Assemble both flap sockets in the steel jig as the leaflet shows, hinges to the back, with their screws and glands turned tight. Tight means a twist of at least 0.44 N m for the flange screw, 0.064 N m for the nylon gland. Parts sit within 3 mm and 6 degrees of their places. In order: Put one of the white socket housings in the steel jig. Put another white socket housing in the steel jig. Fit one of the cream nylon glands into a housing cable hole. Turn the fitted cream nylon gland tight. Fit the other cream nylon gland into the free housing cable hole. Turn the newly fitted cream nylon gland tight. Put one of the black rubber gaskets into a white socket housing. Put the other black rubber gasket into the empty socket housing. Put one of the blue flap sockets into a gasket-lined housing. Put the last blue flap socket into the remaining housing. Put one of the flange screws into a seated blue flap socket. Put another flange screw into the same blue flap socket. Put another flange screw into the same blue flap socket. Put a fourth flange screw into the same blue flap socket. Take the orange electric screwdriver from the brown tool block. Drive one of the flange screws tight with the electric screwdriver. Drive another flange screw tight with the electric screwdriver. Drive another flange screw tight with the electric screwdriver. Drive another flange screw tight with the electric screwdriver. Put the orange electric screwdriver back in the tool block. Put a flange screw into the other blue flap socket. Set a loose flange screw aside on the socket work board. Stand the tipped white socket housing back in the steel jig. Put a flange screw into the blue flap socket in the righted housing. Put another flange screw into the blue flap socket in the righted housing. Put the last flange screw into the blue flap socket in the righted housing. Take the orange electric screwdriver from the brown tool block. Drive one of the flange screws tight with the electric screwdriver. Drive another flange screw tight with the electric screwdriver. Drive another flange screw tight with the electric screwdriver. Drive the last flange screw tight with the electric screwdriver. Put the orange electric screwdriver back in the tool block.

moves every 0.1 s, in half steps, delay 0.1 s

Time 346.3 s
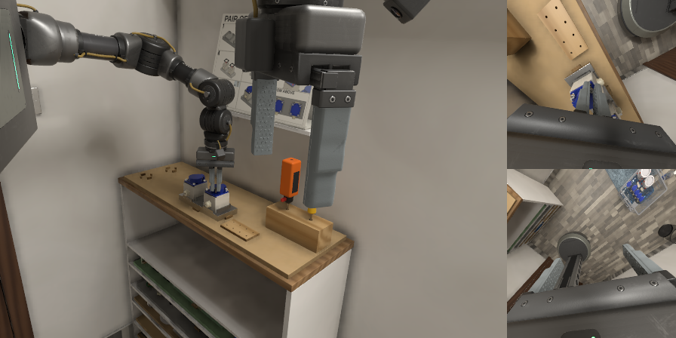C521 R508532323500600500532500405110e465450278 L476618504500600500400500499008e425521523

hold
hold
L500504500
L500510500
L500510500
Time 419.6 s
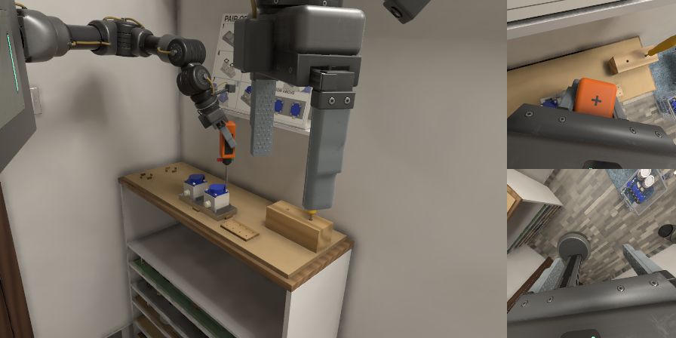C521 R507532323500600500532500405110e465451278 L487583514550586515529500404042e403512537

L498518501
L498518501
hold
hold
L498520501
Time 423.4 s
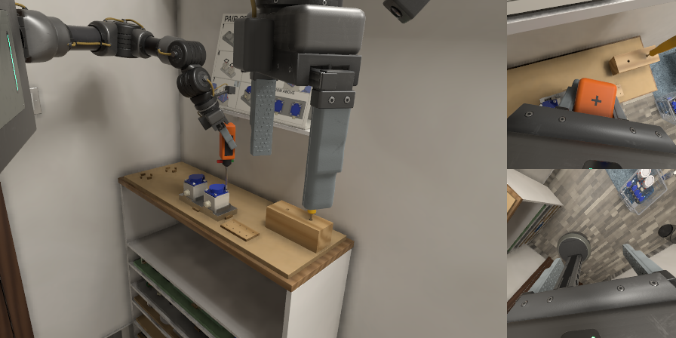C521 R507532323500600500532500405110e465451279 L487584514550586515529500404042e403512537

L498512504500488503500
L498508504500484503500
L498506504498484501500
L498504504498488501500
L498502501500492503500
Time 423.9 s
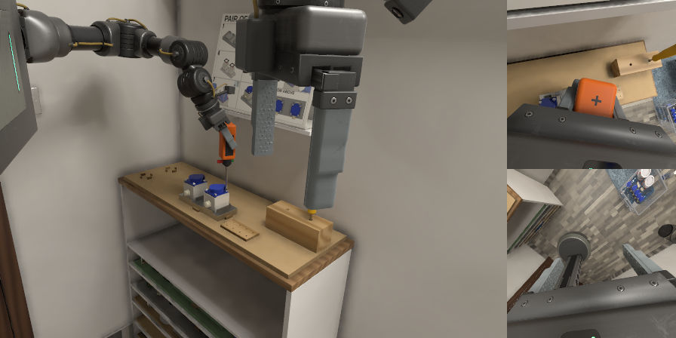C521 R508532323500600500532500405110e465451279 L487584514548586519538500407042e405512536

L498502501
hold
hold
hold
L498498501
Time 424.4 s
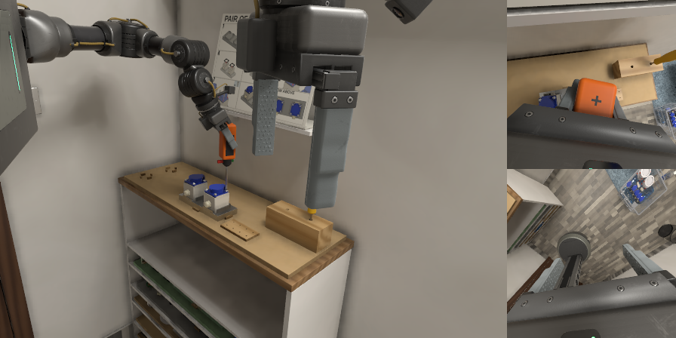C521 R508532323500600500532500405110e465451279 L487584515547586521541500409042e406512536

L498494501
L498492501
L497490500
L499488498
L499488498
hold
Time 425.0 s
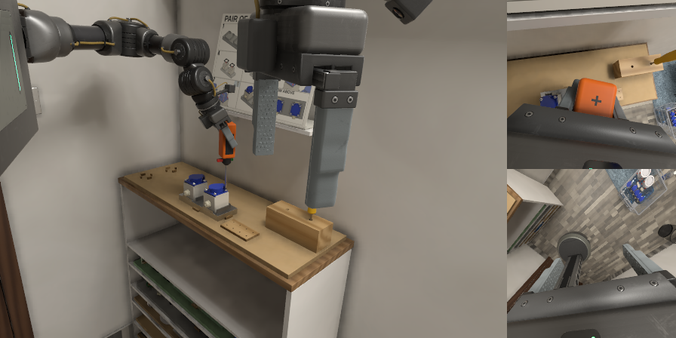C521 R508532323500600500532500405110e465451279 L487583515546586521541500409042e407511536

hold
hold
L499482498
L504468495499498498500
L531464481502496496500
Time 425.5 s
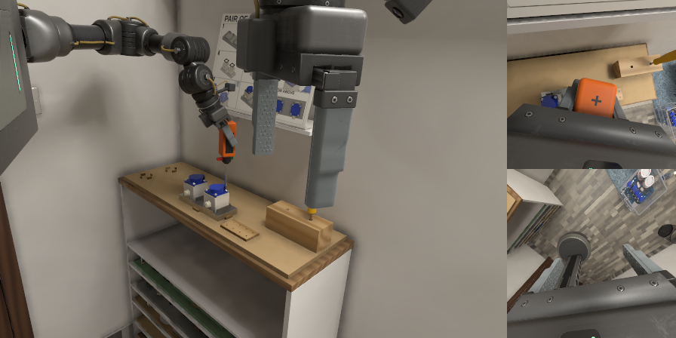C521 R508532323500600500532500405110e465451279 L487582515546586521541500409042e407510536

L563474465505492497500
L593490449505492497500e604490443
L611502439503492498500e611494429
L615512433503494498500e610506420
L613512435504494495500e604510414
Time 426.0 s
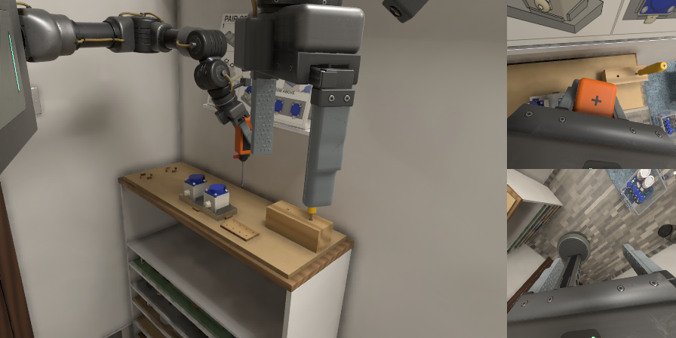C521 R508532323500600500532500405110e465451279 L502577506547585525546501411042e423508526

L610512437504494495500e599512408
L605512440504492495500e589510400
L585520450504492495500
L558524464504494495500
L527518483
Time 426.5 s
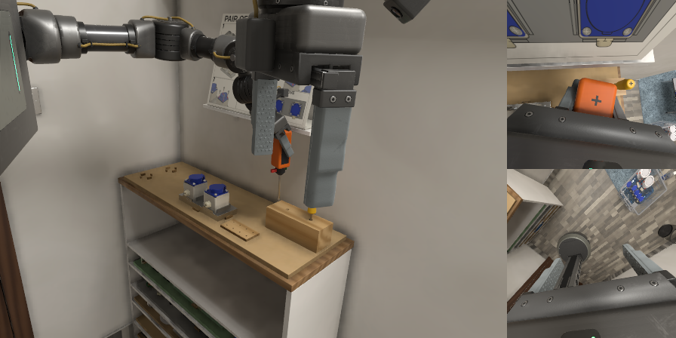C521 R508532323500600500532500405110e465451279 L529582491547582531552502414042e447512501

L509508496
L497500502500500497500
hold
hold
hold
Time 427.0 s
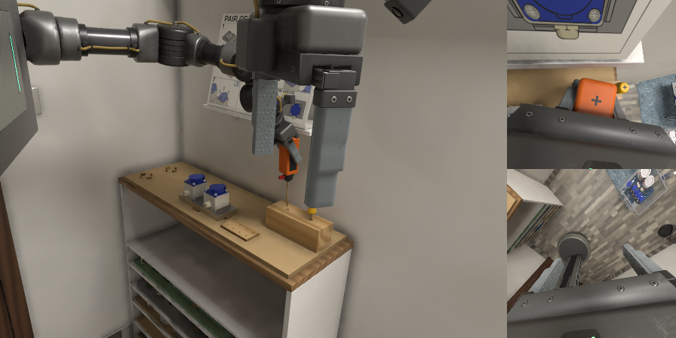C521 R507532324500600500532500405110e465451279 L531584490549581532552502415042e448513500

hold
hold
L500498500
hold
hold
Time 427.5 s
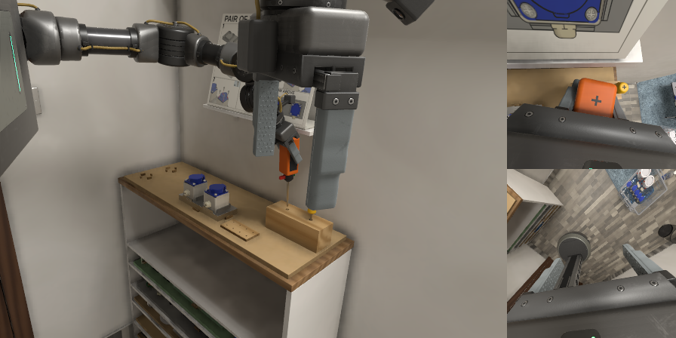C521 R508532323500600500532500405110e465451279 L532584489549581532552502415042e448513499

hold
hold
L500500500500498500500
L500504500
L500508500498496501500
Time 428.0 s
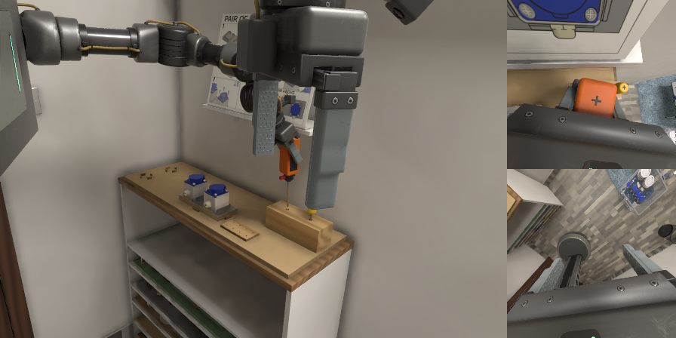C521 R508532323500600500532500405110e465451279 L532584489549581532553502415042e448513499

L501510502498496501500
L501510502498494501500
L500510503
L500510503500494500500
L500510503
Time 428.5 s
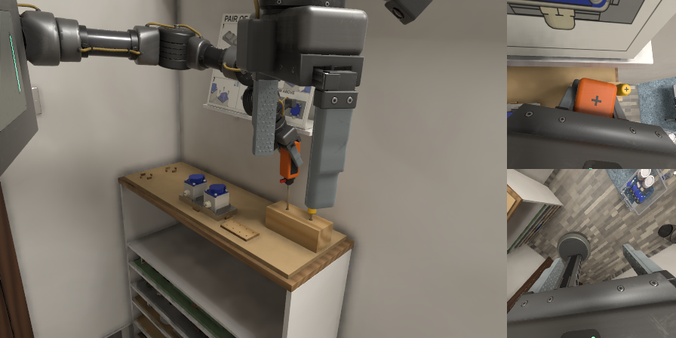C521 R508532323500600500532500405110e465451279 L532587490547582533556501417042e449515497

L500510500500496500500
L500506500500496500500
hold
hold
hold
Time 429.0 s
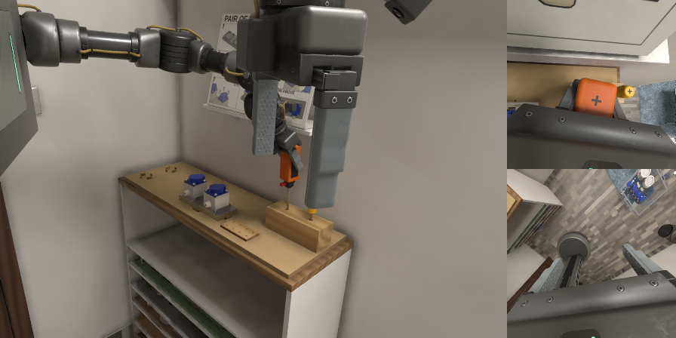C521 R508532323500600500532500405110e465451279 L532590490545582534558501419042e450516496

hold
hold
L497496502
hold
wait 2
L502514503497492502500
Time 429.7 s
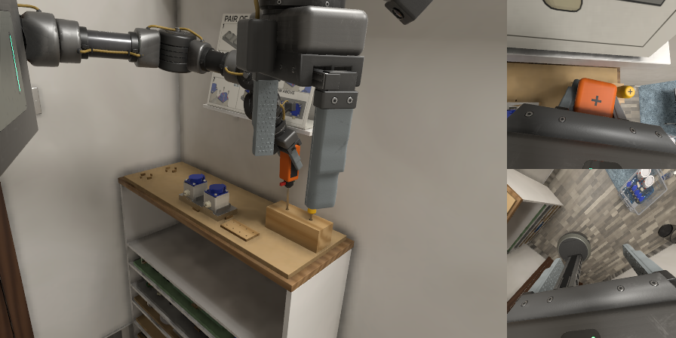C521 R508532323500600500532500405110e465451279 L532589490545582534558501419042e450516496

L505532507493486505500
L505548511492480506500
L504548509492480506500
L502542506
L500530500498494501500
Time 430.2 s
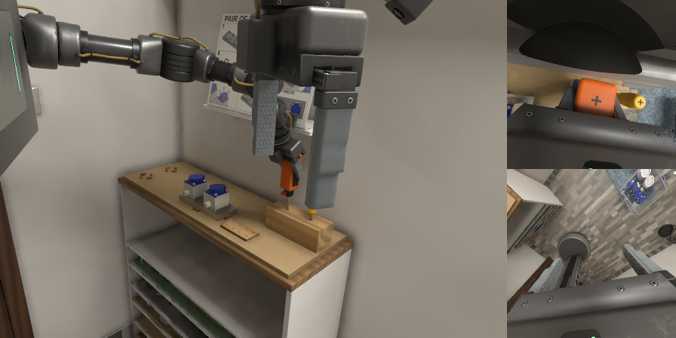C521 R508532323500600500532500405110e465451279 L533598492538586535568500427042e452521490

L497516500
L497510500500500500520
hold
hold
hold
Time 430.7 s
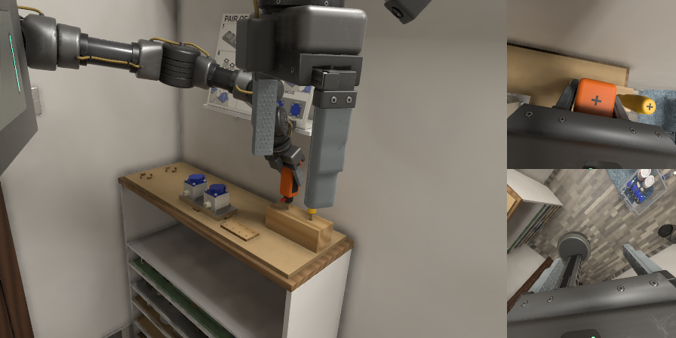C521 R508532323500600500532500405110e465451279 L533602493537586535569500428055e453524488

hold
hold
L497500500
L485500489500508500500e493492517
L469498478500518500500
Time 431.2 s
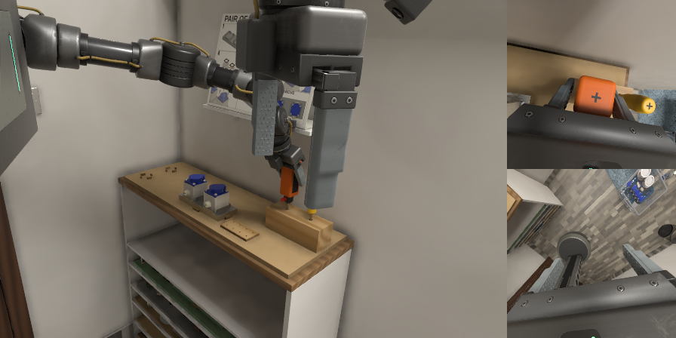C521 R508532323500600500532500405110e465451279 L533602492537586535569500428062e453524488

L449496463498532501500
L431494458500540503500
L424490468498552501500
L425488484498560501500
L436490496498556501500e430486584
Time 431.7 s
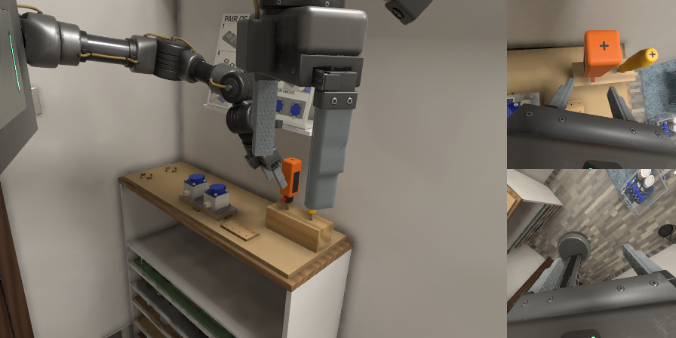C521 R508532323500600500532500405110e465451278 L519601485546586522543500410062e444522504

L452492497498544501500e445484561
L473496497500526500500
L490498497
hold
L500500500
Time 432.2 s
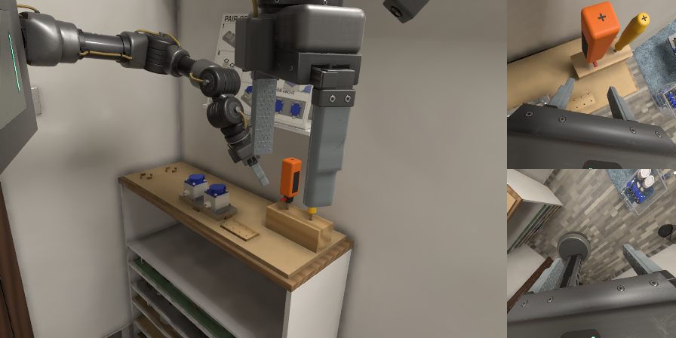C521 R507532323500600500532500405110e465451279 L511599484550586509518500402062e433520517

hold
hold
hold
L500500503
hold
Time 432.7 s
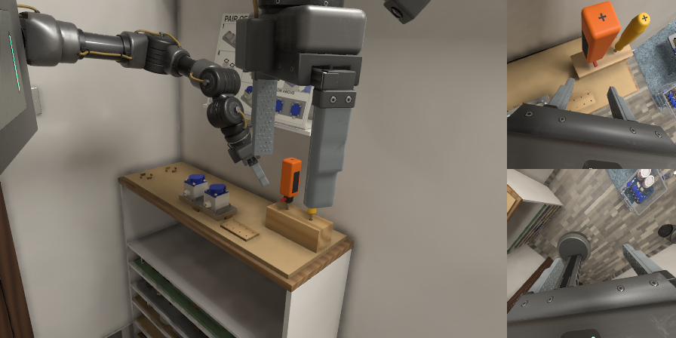C521 R507532323500600500532500405110e465451278 L511599484549586509519500402062e433520517

hold
hold
hold
hold
hold
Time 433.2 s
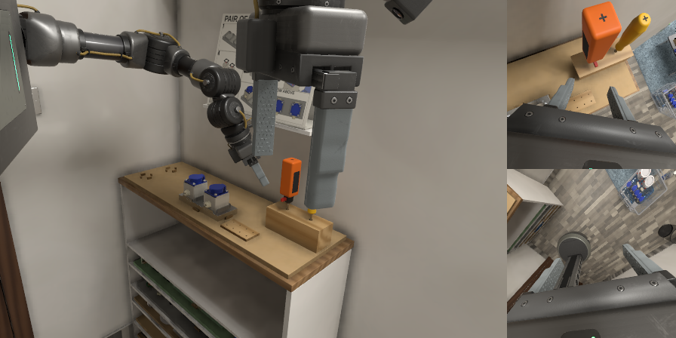C521 R508532323500600500532500405110e465451279 L511599485549586509519500402062e433520517

hold
hold
hold
hold
hold
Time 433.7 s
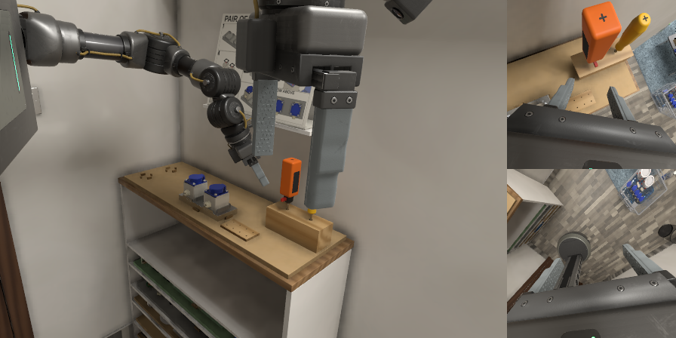C521 R508532323500600500532500405110e465451279 L511599484549586509519500402062e433520517

done
